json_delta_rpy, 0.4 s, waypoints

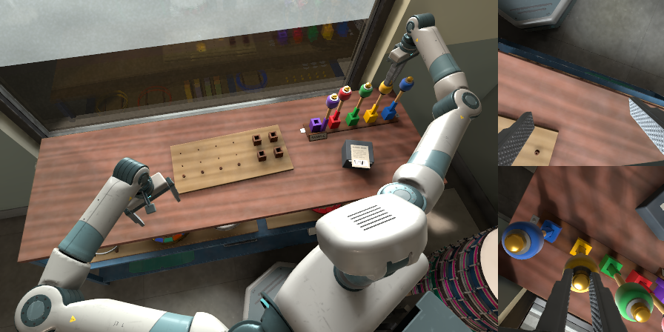R 453 -831 269, 0 0 -100, 10 99 0, 23. L 570 234 253, 0 0 -100, 0 100 0, 128. Base. Camera 99 210 1176, 39 -30 -87, -62 -78 -1

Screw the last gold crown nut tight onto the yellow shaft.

{"right": {"position": {"x": 0.3, "y": 0.1, "z": -1.3}, "rotation": {"roll": 0.1, "pitch": 0.1, "yaw": -8.1}, "grip": 0.29}, "left": {"position": {"x": 0.1, "y": -0.2, "z": 0.0}}}
